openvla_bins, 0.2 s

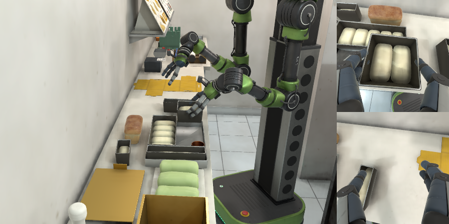R -3 -175 1845, -57 79 23, -19 -40 90, 119, tips 0 -69 146, 12 68 147, -12 68 147. L 99 -21 1531, -73 62 31, 5 -40 91, 102, tips 0 59 146, 12 -61 147, -12 -60 147. Base. Camera 726, 1 -91 -41

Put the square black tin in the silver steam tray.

128 128 128 128 128 128 242 128 128 128 128 128 128 128 128 128 128 128 128 128 128 128 176 128 128 128 128 128 128 128 128 128 128 128 128
